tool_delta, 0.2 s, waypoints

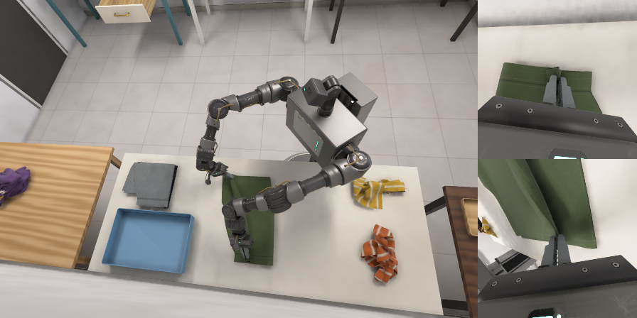R -224 1436 568, 61 78 -13, -77 62 12, 4. L -140 1437 137, 16 75 -64, -94 32 14, 7. Base. Camera 2270, -11 90 43, 99 12 0

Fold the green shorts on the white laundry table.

R497510499500500500498 L498508500502501501499
